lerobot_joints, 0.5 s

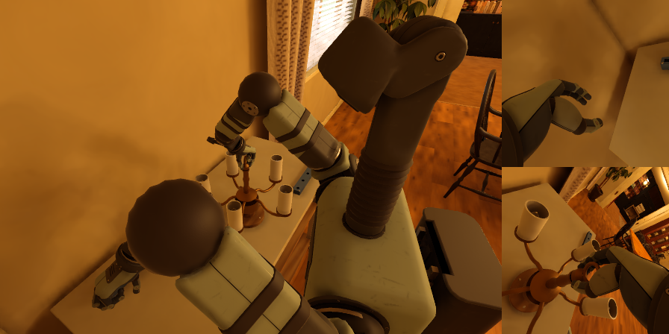R joints 141 -8 -26 112 16 -39 90, 398 -424 1052, 1 2 -100, -45 -89 -2, 20, tips 13 23 104, 20 56 105, 5 56 105, -9 37 47. L joints 143 0 41 108 63 -15 44, 503 139 1091, 0 1 -100, -71 -70 -1, 38, tips 13 -14 104, 20 -64 105, 5 -65 105, -8 -34 55. Torso joints 791. Base. Camera 150 337 1642, 23 -77 -60, -96 -27 -2
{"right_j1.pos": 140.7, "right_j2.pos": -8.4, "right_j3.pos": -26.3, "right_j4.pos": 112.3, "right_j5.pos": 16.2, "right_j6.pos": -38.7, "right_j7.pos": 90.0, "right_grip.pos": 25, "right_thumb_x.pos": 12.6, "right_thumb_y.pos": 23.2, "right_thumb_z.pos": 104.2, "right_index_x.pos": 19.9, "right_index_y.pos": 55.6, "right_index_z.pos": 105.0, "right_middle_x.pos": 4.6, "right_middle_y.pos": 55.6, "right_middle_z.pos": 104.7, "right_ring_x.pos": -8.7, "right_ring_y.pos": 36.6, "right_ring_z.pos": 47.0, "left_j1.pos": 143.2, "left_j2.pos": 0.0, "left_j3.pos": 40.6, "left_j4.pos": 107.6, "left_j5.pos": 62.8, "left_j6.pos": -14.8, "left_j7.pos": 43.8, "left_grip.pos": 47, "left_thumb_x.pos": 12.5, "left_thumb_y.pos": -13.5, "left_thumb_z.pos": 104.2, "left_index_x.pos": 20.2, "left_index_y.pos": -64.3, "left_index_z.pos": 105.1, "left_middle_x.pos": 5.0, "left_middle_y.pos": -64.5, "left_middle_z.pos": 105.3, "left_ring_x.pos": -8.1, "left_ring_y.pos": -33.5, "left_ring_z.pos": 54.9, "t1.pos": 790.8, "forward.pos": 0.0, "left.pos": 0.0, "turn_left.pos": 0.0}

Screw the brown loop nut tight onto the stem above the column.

{"right_j1.pos": 134.1, "right_j2.pos": 8.7, "right_j3.pos": -20.6, "right_j4.pos": 88.9, "right_j5.pos": 29.0, "right_j6.pos": -75.2, "right_j7.pos": 125.7, "right_grip.pos": 6, "right_thumb_x.pos": 15.5, "right_thumb_y.pos": 40.7, "right_thumb_z.pos": 99.0, "right_index_x.pos": 18.1, "right_index_y.pos": 46.4, "right_index_z.pos": 102.8, "right_middle_x.pos": 4.6, "right_middle_y.pos": 47.7, "right_middle_z.pos": 101.8, "right_ring_x.pos": -8.7, "right_ring_y.pos": 36.7, "right_ring_z.pos": 47.0, "left_j1.pos": 143.3, "left_j2.pos": 0.1, "left_j3.pos": 40.7, "left_j4.pos": 107.8, "left_j5.pos": 62.8, "left_j6.pos": -14.7, "left_j7.pos": 43.9, "left_grip.pos": 47, "left_thumb_x.pos": 12.4, "left_thumb_y.pos": -13.6, "left_thumb_z.pos": 104.2, "left_index_x.pos": 20.2, "left_index_y.pos": -64.3, "left_index_z.pos": 105.1, "left_middle_x.pos": 5.0, "left_middle_y.pos": -64.4, "left_middle_z.pos": 105.3, "left_ring_x.pos": -8.1, "left_ring_y.pos": -33.5, "left_ring_z.pos": 55.0, "t1.pos": 790.9, "forward.pos": 0.1, "left.pos": 0.0, "turn_left.pos": 0.0}
